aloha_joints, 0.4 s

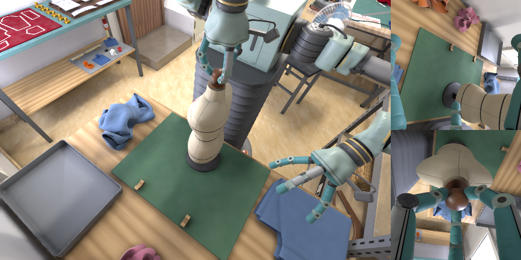R joints 127 3 -89 87 -92 114 -116, 388 71 459, 0 2 -100, 96 -29 0, 26, tips 0 -20 146, 20 11 146, -18 11 146. L joints 93 88 -89 123 -105 50 -8, 486 355 308, 66 -40 -64, 54 -34 77, 142, tips 0 88 143, 76 -43 144, -76 -43 144. Torso joints 374. Base. Camera 758 234 767, -50 -29 -82, -57 82 6
[1.627, 1.538, -1.551, 2.145, -1.833, 0.876, -0.146, 1.00, 0.000, 0.088, 0.143, 0.076, -0.043, 0.144, -0.076, -0.043, 0.144, 2.209, 0.060, -1.560, 1.512, -1.601, 1.997, -2.029, 0.18, 0.000, -0.020, 0.146, 0.020, 0.011, 0.146, -0.018, 0.011, 0.146, 0.374, 0.000, 0.000, 0.000]

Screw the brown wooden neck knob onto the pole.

[1.627, 1.537, -1.551, 2.144, -1.833, 0.876, -0.146, 1.00, 0.000, 0.088, 0.144, 0.076, -0.044, 0.144, -0.076, -0.043, 0.144, 2.203, 0.053, -1.549, 1.517, -1.629, 2.015, -0.987, 0.08, 0.001, 0.011, 0.128, -0.019, -0.012, 0.113, 0.018, -0.010, 0.117, 0.374, 0.000, 0.000, 0.000]
